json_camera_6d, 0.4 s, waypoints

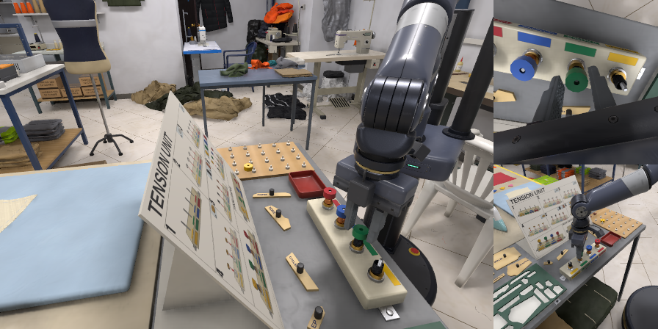R 202 113 480, 2 87 50, 64 37 -67, 33. Base. Camera 419, -2 -87 -50
{"arm": {"position": [0.202, 0.113, 0.480], "rotation": [0.770, -0.330, 0.545, 0.637, 0.373, -0.674], "gripper": 0.033}, "base": [0.000, 0.000, 0.000]}

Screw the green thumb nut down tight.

{"arm": {"position": [0.202, 0.112, 0.480], "rotation": [0.770, -0.332, 0.545, 0.638, 0.375, -0.673], "gripper": 0.019}, "base": [0.000, 0.000, 0.000]}
